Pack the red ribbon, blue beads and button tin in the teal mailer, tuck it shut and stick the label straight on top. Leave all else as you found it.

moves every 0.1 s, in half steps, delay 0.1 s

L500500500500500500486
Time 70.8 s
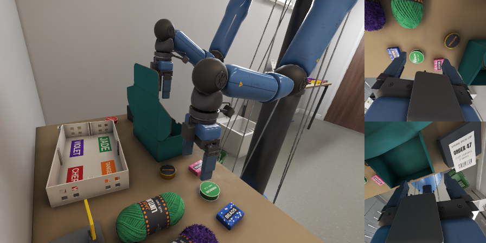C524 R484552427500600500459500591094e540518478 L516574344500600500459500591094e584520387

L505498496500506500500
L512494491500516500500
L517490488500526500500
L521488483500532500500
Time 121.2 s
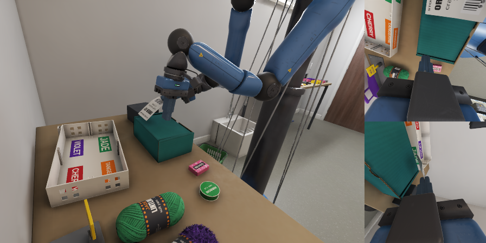C524 R487556414413538467469408477000e570538506 L493560383489599492580514558000e574529399

R515502444497502500500
R507502470
hold
hold
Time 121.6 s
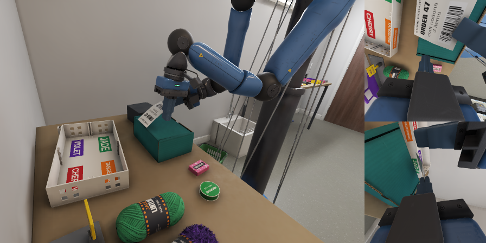C524 R488556406413537468469407478000e568538500 L493560383489599493580514558000e574529399

hold
hold
hold
R512506504
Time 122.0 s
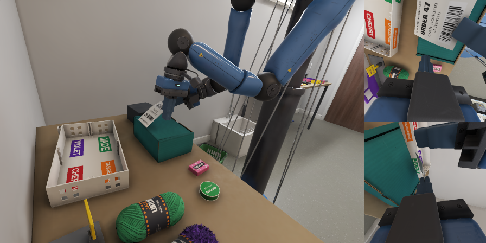C524 R488556406413537468469408478000e568538500 L493560383489599493580514558000e574529399

R523514510
R526520512
R522522511 L498500506
R517524511 L482504524
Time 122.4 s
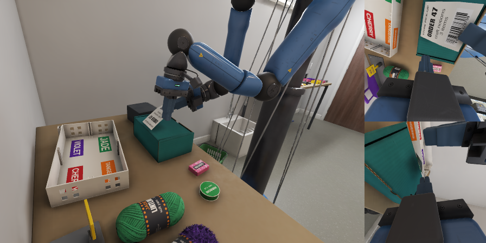C524 R493560408413537468469407478000e569538503 L492560383489599493580514558000e574529399

R514528508 L465510543
R511530508 L450520560500502500500
R508530509 L445532566
R507530508 L461546548
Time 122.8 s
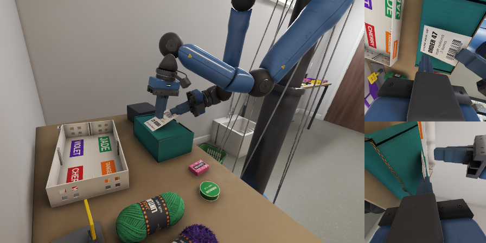C524 R496567410413537468469407478000e570538506 L482565395489599493581513557000e567525403

R506526505 L482554524
R506516502 L496542509
L502526501
L501518498
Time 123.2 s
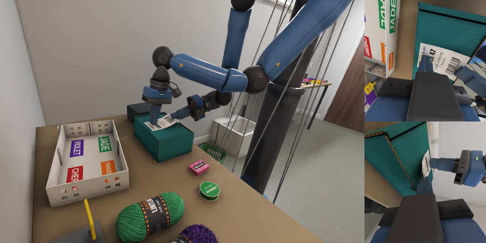C524 R497571411413537468469407478000e570538506 L480574399489599493581514557000e566525404

R500498500500500500514 L501516498
hold
R500500500500500500500
hold
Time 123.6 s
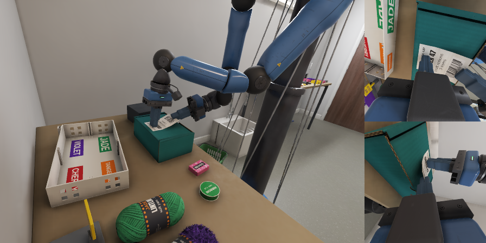C524 R497571411413537468469407478004e570538506 L480575399488599493581514557000e566525404

hold
hold
hold
hold
hold
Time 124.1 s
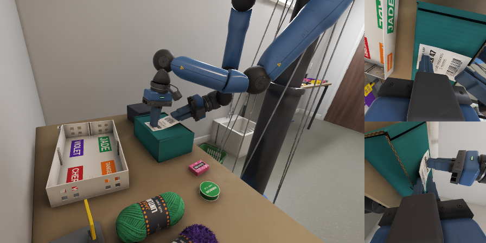C524 R497571411413537468469407478014e570538506 L480575399488599493581514557000e566525404

hold
hold
R497500498
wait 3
R511500508 L498508499
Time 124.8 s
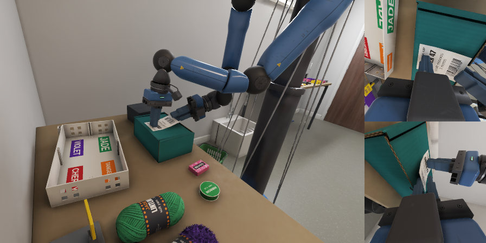C524 R497570411413537468469407478014e570538506 L480575399488599493581514557000e566525404

R522500517
R524500521
R522498524500496500500
R510488533500488500500
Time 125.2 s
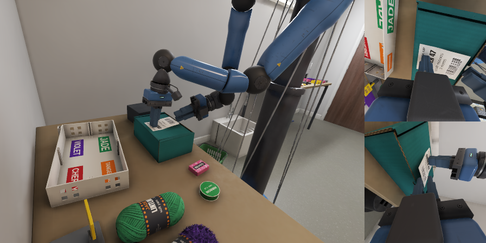C524 R502570414413537467469407478014e571537512 L480575399489599493581514557000e566525404

R496478545500478500540 L500506500
R487470560500470500540 L500492500
R482464569500468500540 L502478501
R484464561500476500540 L514478511
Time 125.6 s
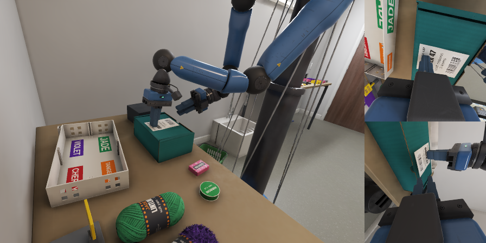C524 R501565426421537452473408472014e581533528 L480574399489599493581513557000e566525404

R485470546499484502540 L530492520
R487478538500488503540 L534500521
R486482535502490501540 L533500520
R485482534500490500540 L522506514
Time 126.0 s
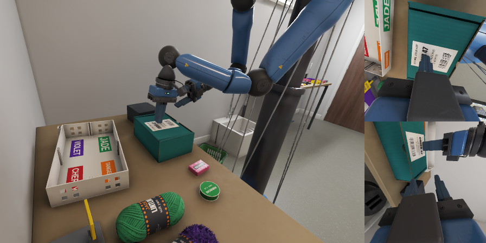C524 R497559436427537443477407470054e593530530 L486572403488599493581514557000e572528406

R483482535500490500500 L506516505
R487486528500490500500 L500520500
R493492512 L500518500
L500512500
